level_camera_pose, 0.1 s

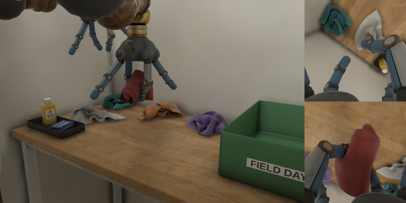R -45 177 786, 0 100 1, -54 -1 84, 26, tips 0 -19 179, 144 0 160, 0 26 179, -140 0 163. L -201 40 1080, 11 98 18, 69 6 -72, 41, tips 0 30 179, 146 0 158, 0 -30 179, -144 0 160. Base. Camera 339, 0 25 97, 100 0 0
R489544446500600501446499584026t500500500i500500500m500500500r500500500 L450510520511598518569506428041t500500500i500500500m500500500r500500500 B500500500

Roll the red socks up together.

R494540444501600500453500588025t500501500m500499500r496500496 L450510520511598518569506428040r497500497
